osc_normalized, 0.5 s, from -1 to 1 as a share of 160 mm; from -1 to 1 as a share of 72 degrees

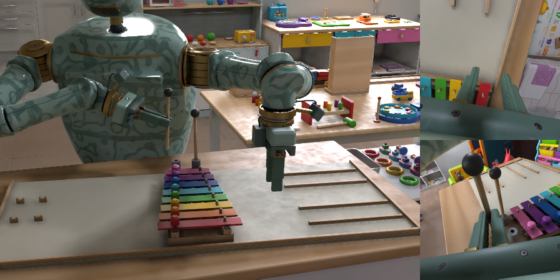R 316 177 1006, -3 95 -30, 100 3 0, 7. L 588 461 989, 0 0 -100, 96 29 0, 35. Base. Camera 1628 495 1456, -93 -14 -35, -16 99 0

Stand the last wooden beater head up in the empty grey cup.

[-0.027, 0.021, -0.003, 0.024, -0.004, 0.016, 1.00, 0.000, 0.000, 0.000, 0.000, 0.000, 0.000, 0.37, 0.000, 0.000, 0.000]
